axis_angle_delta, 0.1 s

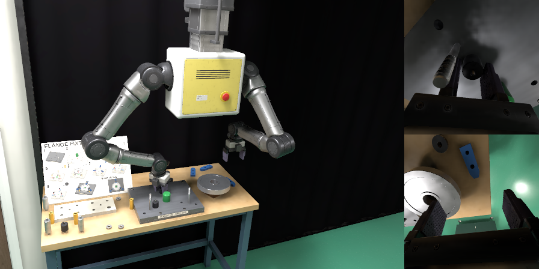R 120 -270 163, 0 0 -100, 0 -100 0, 94. L 103 152 45, 14 -16 -98, -77 -64 0, 34. Base. Camera -1325 610 945, 84 -40 -37, -40 -91 7

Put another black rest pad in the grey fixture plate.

right position: 0.0 0.0 0.0
left rotation: 0.45 0.88 0.11 0.1; gripper: 4.4
base: 0.0 0.0 0.0
